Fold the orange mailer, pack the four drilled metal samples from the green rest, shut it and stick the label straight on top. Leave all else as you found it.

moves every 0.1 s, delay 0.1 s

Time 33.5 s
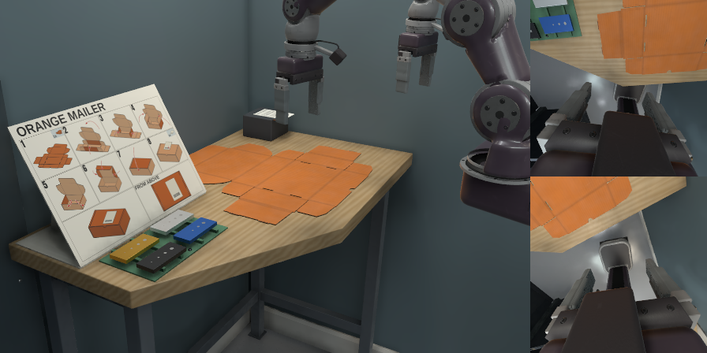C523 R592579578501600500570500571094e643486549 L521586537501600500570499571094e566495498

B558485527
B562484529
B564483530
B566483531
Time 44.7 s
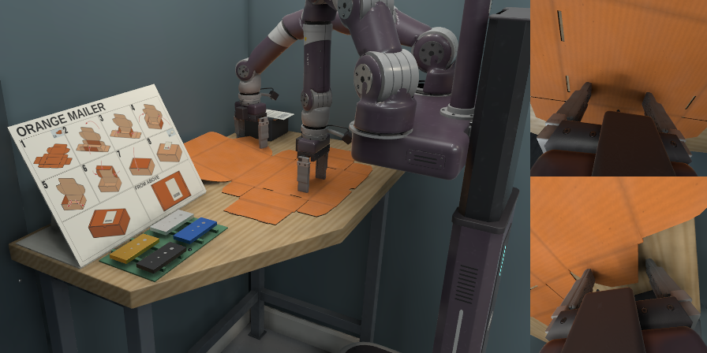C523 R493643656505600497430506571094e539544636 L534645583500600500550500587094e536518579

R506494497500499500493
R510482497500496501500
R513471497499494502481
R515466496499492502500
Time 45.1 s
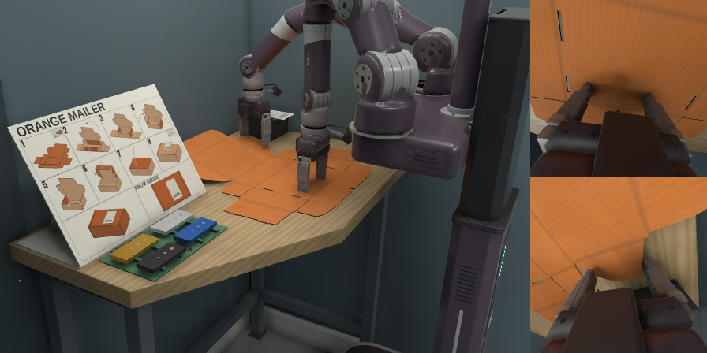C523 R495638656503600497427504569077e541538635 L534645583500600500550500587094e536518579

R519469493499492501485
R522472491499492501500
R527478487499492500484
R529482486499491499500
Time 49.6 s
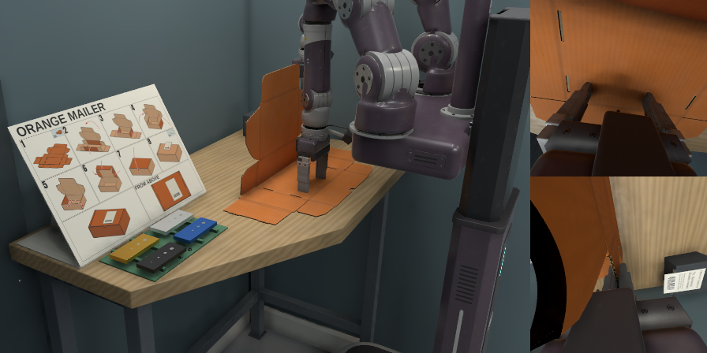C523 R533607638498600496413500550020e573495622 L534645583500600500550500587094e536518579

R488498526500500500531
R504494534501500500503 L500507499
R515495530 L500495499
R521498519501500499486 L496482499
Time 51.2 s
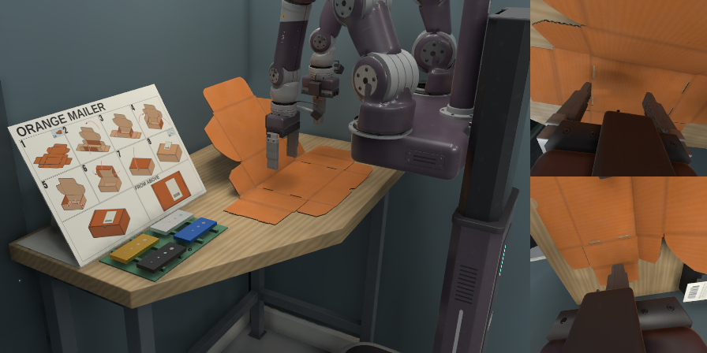C523 R541616628501600501413500549000e571497617 L514631586500600500550500587094e528508567

hold
hold
hold
R501500498 L501499499
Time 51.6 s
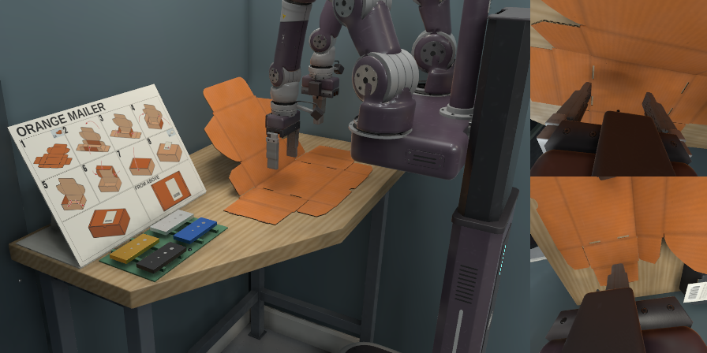C523 R541616628500600500413500549000e571497617 L514631587500600500550500587094e528508567

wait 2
L501500499
hold
B497500500
B487500500
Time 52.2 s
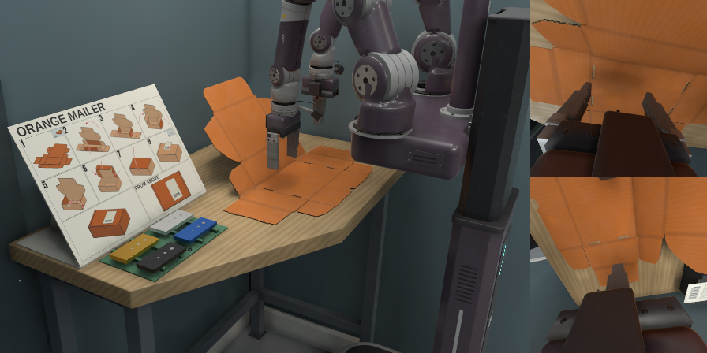C523 R541617627500600500413500549000e571497617 L515631586500600500550500587094e528508567

B472500500
B458501500
B448501500
B441501501
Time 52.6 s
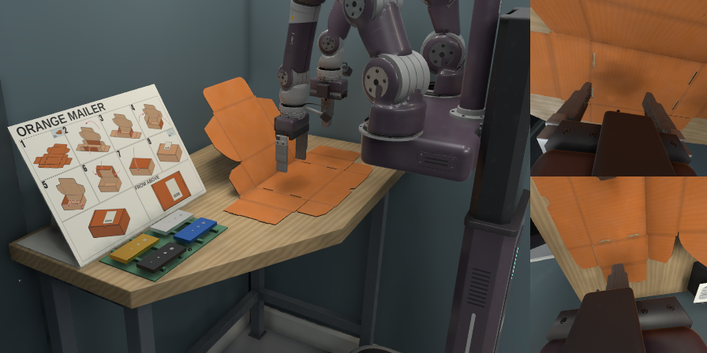C523 R547617624501600500413501549000e580497612 L520632583501600500550500587094e538507562

B438501501
B439501500
B445501500
B454501500
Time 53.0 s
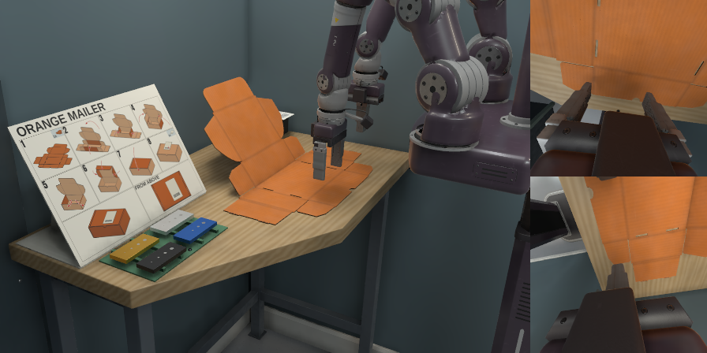C523 R571616609500600500413500549000e601497599 L545631568500600500550500587094e559508549

B466501500
R498500501 B480500500
hold
hold
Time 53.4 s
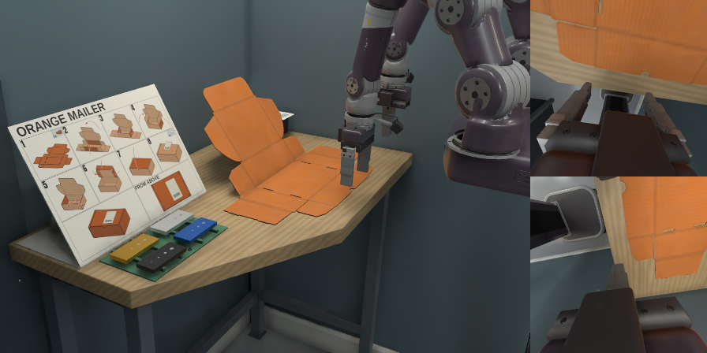C523 R585616601500600500413500549000e614497591 L559631560500600500550500587094e571508541

hold
hold
hold
hold
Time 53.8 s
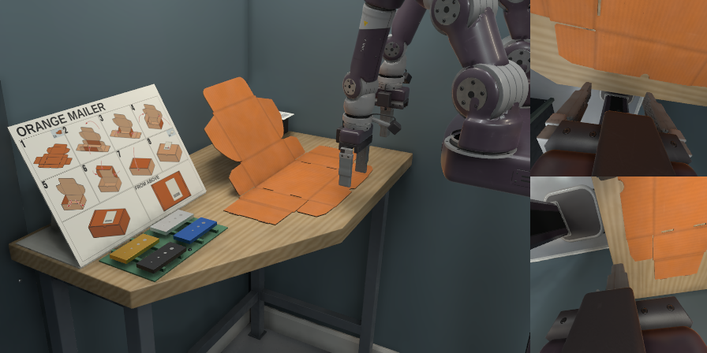C523 R583617602501600500413501549000e614497591 L557631561500600500550500587094e572508541

hold
hold
R489511486 L481500510
R480523471 L463499520
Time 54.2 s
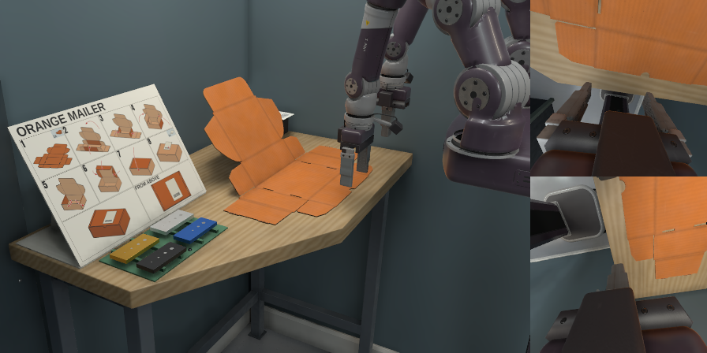C523 R584617601500600500413500549000e614497591 L558631560500600500550500587094e572508541

R474529464 L453499525499500501500
R474529464 L453499525
R477529466 L454499525
R481529471 L455499525500500501500
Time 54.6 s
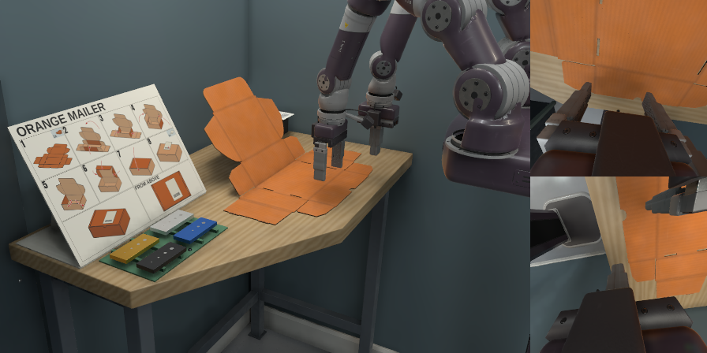C523 R576626591501600501413501549000e602506585 L543631569500600499550501587094e564513543

R488534481 L455499525
R495537490 L456500525499500502500
R499525496 L463504521
R500510499 L473511515
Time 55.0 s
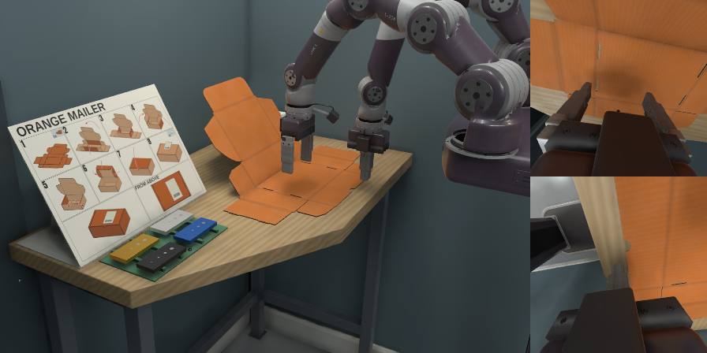C523 R569640581501600501413501549000e592518580 L524631579500600499550501587094e556524547

L485523508
L494532504
L499524501
hold
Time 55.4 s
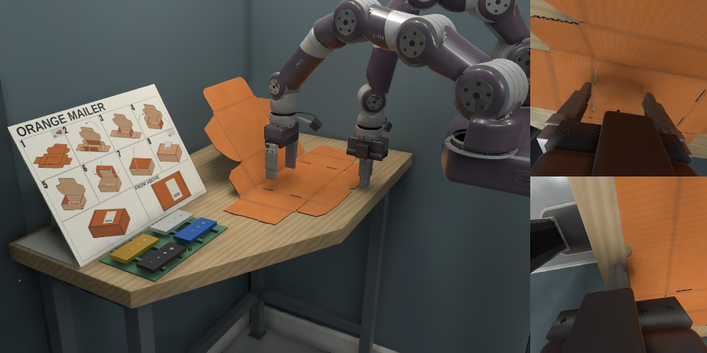C523 R569644581501600500413500549000e591520579 L514640585500600498550502587094e551536549

L501501500
hold
hold
hold
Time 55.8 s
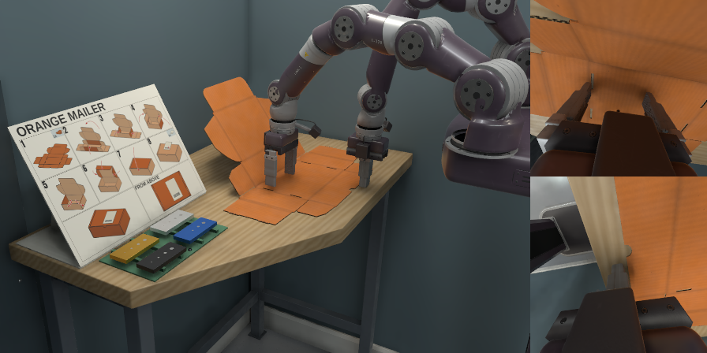C523 R569644581500600500413500549000e591520580 L513643585499600498550502587094e551538550

hold
L501498500
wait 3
R500502500 L500503500
R498505501 L500507500
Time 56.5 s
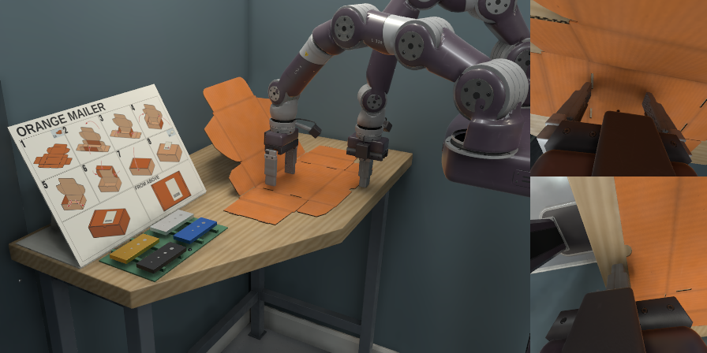C523 R568644581500600500413500549000e591520580 L513643585499600498550502587094e551538550

R498508501 L501509499
R499509500 L501509499
R501507500 L501509499
L500511499
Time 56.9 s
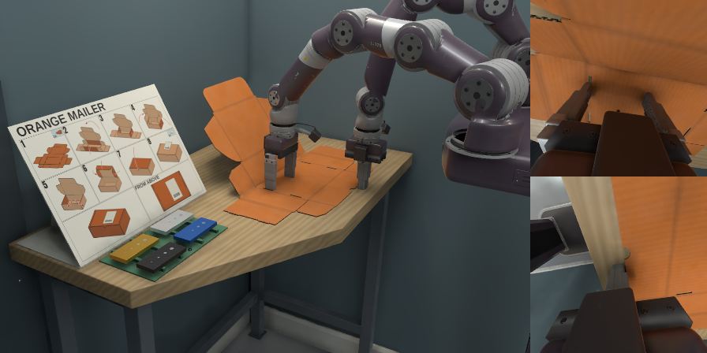C523 R568646581501600500413500549000e589522580 L513645585499600498550502587094e550541550

L500511499
hold
hold
R499506501 L501511499
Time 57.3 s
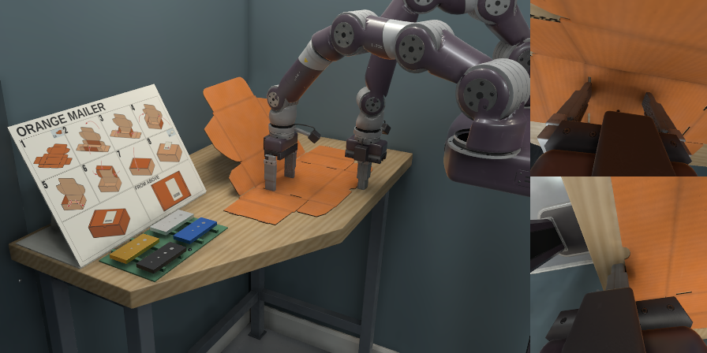C523 R568646581500600500413500549000e589523580 L513646585500600500550500587093e550542550

R497504502 L502511498
R495502503 L503512498
R493500504 L504513497
R494500504
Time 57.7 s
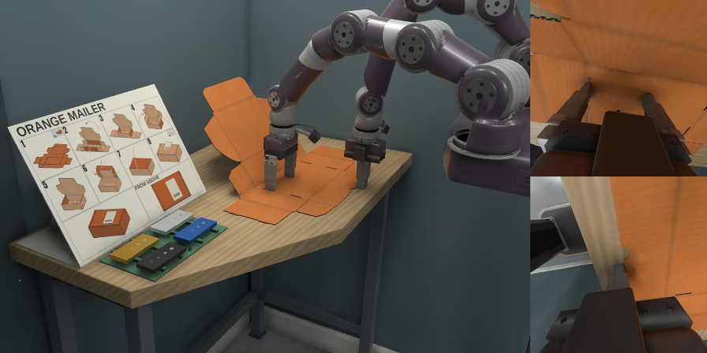C523 R567646581501600500413501549000e589523580 L513646585499600500550500587093e550542550

hold
hold
R497496504499501499500
R497492504497501496500
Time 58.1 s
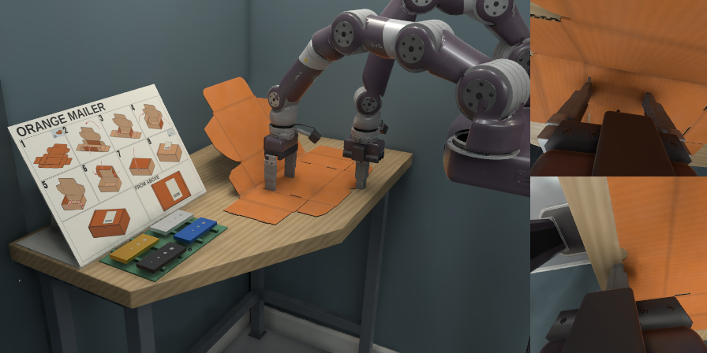C523 R567646581502600500413501549000e589523581 L513646585499600501550500587093e550541550

R496487503496500494500
R494483503496500494500
R492481504496500494500
R490480506497500495500
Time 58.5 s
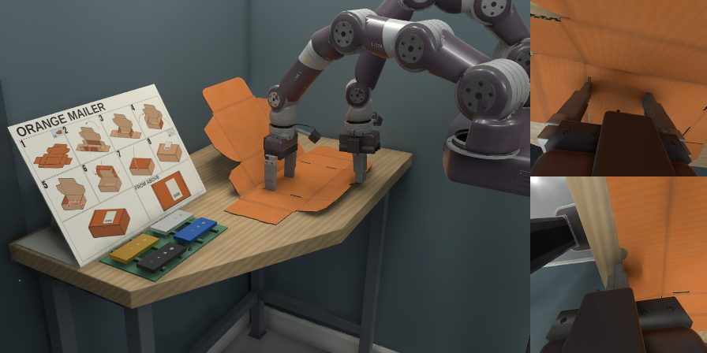C523 R566641582512599494414513549000e589521583 L513646585499600501549500587093e550541550

R487480507497500496500
R487481508498500497500
R488484508499500498500
R487486508
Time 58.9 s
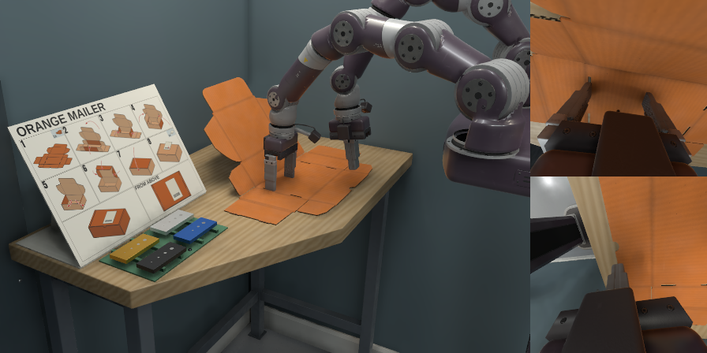C523 R561633585518598490415520548000e589519586 L513646585499600500549500587093e550541550

R487489508
R490491506
R507494496502500503500
R525498486504500507500
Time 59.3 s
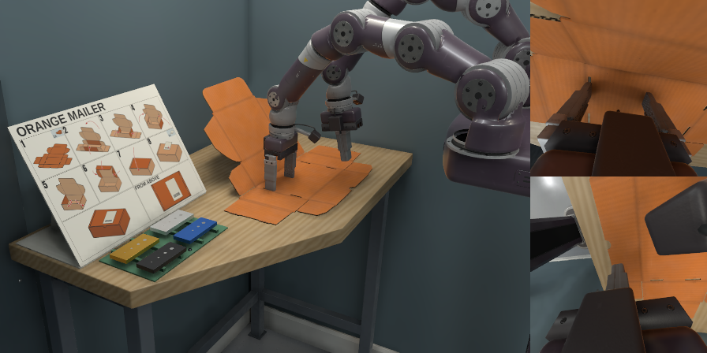C523 R557629587518598490415520548000e589518587 L513646585500600500549500587093e550541550

R530510483505500509500
R524523486505500510500
R513532492504500508500
R504533498504500506500
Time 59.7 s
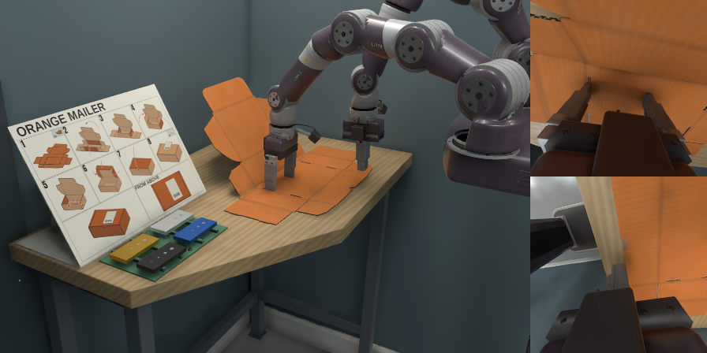C523 R567635581505600497413505549000e594514582 L513646585499600500549500587093e550541550

R500522500502500504500
hold
R500500501
hold
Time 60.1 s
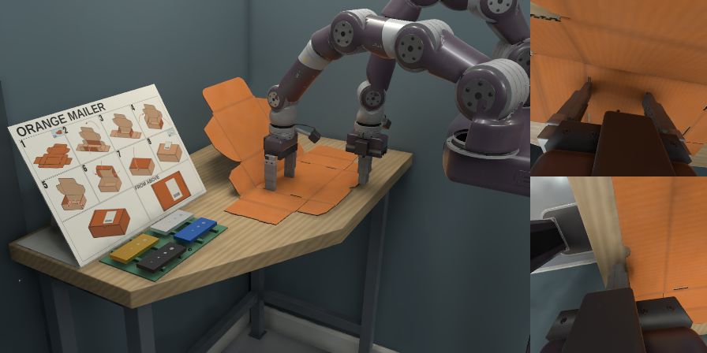C523 R568642581500600500413500549000e591519580 L513646585499600500549500587093e550541550

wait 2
R500500501
R499501502
hold
R500500501
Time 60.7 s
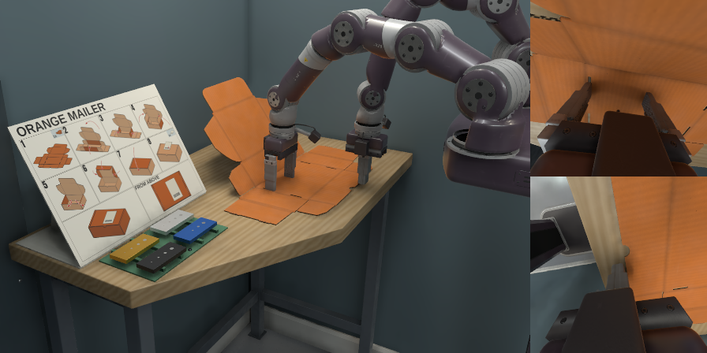C523 R567643581500600500413500549000e591519580 L513646585499600500549500587093e550541550

hold
hold
R500505501 L502513498
R501510502 L501512499
R501512502
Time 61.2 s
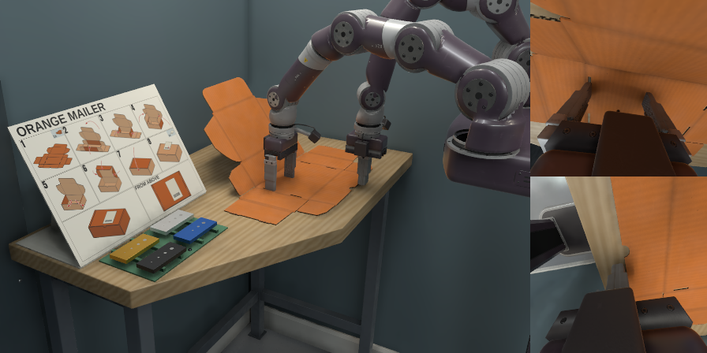C523 R568644581500600500413500549000e591520581 L513646585500600500549500587093e550541550

R500511502
R499508501
hold
hold
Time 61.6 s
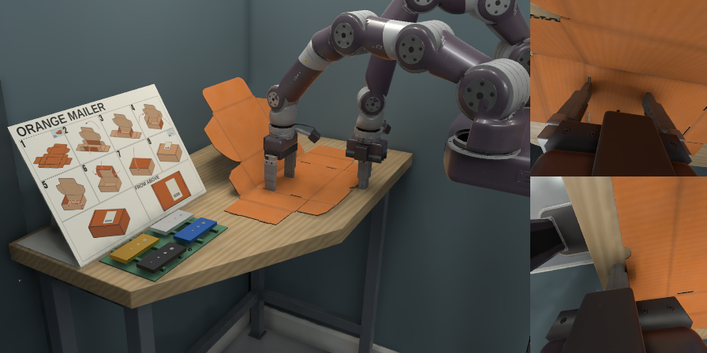C523 R568646582500600500413500549000e589523581 L513646585500600500549500587093e550542550

R497505502
R495503504 L502513499
R493502505 L503513498
R492501505 L504513498
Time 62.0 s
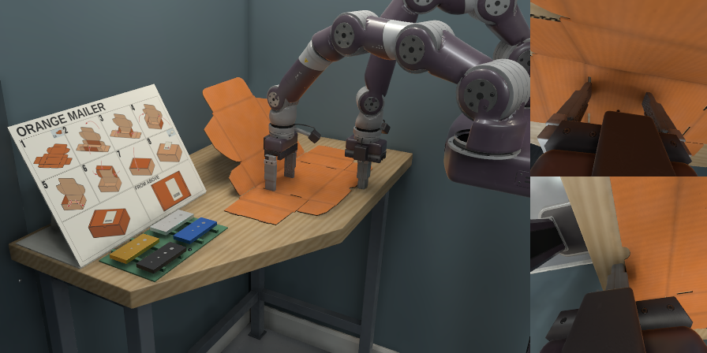C523 R567646582501600500413501549000e589523581 L513646585499600500549500587093e550542550

R494500504
hold
hold
R496497503499500499500
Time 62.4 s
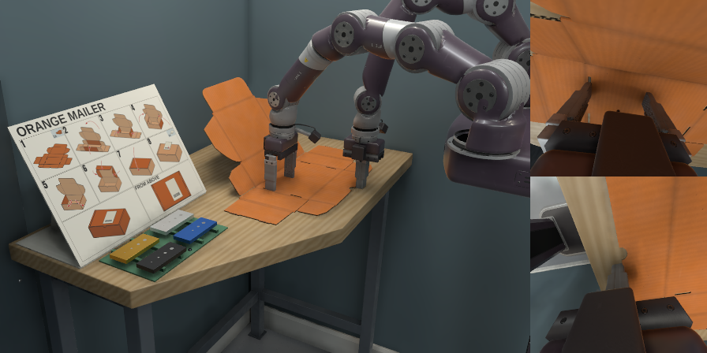C523 R567646582501600499413501549000e589523582 L513646585499600501549500587093e550541550

R496492503498500496500
R495487504497500494500
R493484504496500494500
R492482505496500494500
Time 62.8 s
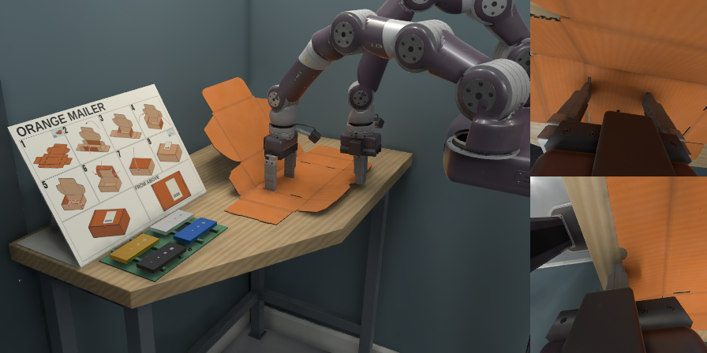C523 R566643583508600496413509549000e589522583 L513646585499600500549500587093e550541550

R490481506497500495500
R487481507497500496500
R485481508498500498500
R483483509499501499500
